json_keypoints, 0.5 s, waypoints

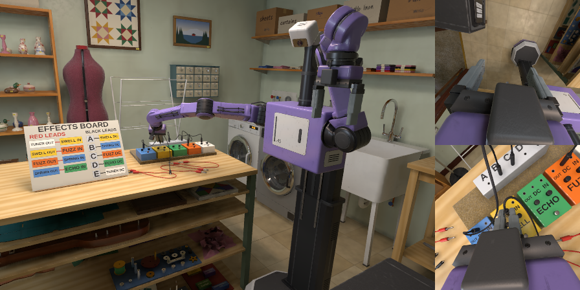R 425 -775 978, -32 -55 -77, -86 50 1, 11. L 383 394 1304, 0 0 -100, 0 -100 0, 94. Base. Camera 1002 859 1413, -50 -83 -26, -86 51 3
{"right": {"points": [463.6, -709.2, 1069.9, 437.9, -782.9, 977.4, 411.4, -767.5, 977.6]}, "left": {"points": [383.3, 393.6, 1423.7, 383.3, 336.5, 1303.7, 383.3, 450.5, 1303.7]}, "base": [0.0, 0.0, 0.000]}

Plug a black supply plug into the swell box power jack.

{"right": {"points": [464.7, -720.0, 1066.1, 432.8, -794.5, 977.1, 415.5, -784.5, 977.1]}, "left": {"points": [383.3, 393.7, 1423.6, 383.3, 336.7, 1303.6, 383.2, 450.7, 1303.6]}}
